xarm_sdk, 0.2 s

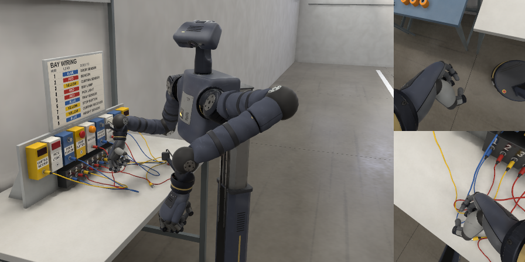R 348 -190 124, -32 70 -64, 67 -31 -67, 11, tips 17 28 107, 18 66 108, 6 44 74, -10 41 66, -21 39 60. L 310 491 210, -50 -21 -84, -84 -12 53, 10, tips 17 -29 107, 17 -65 108, 7 -43 74, -10 -40 66, -21 -39 59. Base. Camera 653 1450 803, -36 -89 -29, -93 37 2
right.set_servo_cartesian([348.0, -189.7, 123.7, -133.5, -21.6, 44.2])
right.set_gripper_position(98)
right.move_thumb(17.3, 28.4, 106.9)
right.move_index(17.6, 65.6, 108.0)
right.move_middle(6.4, 43.5, 74.0)
right.move_ring(-10.0, 40.7, 65.6)
right.move_little(-21.0, 39.1, 59.5)
left.set_servo_cartesian([310.3, 490.7, 209.6, 147.9, -6.9, -77.5])
left.set_gripper_position(92)
left.move_thumb(17.1, -28.8, 106.5)
left.move_index(17.4, -65.2, 107.9)
left.move_middle(6.7, -43.2, 73.8)
left.move_ring(-10.2, -40.0, 65.7)
left.move_little(-21.1, -39.2, 59.4)
base.move(0.0, 0.0, 0.0)

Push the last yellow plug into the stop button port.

right.set_servo_cartesian([308.6, -209.2, 109.2, -143.1, -24.8, 59.5])
right.set_gripper_position(102)
right.move_thumb(17.4, 28.5, 106.9)
right.move_index(17.0, 65.7, 107.9)
right.move_middle(6.4, 43.6, 74.2)
right.move_ring(-10.0, 40.7, 64.9)
right.move_little(-21.3, 39.1, 58.8)
left.set_servo_cartesian([310.1, 490.9, 209.6, 147.9, -6.9, -77.5])
left.set_gripper_position(93)
left.move_thumb(17.0, -28.2, 105.8)
left.move_index(17.3, -65.0, 107.9)
left.move_middle(6.7, -44.0, 73.3)
left.move_ring(-10.3, -39.9, 65.7)
left.move_little(-21.3, -39.7, 58.9)
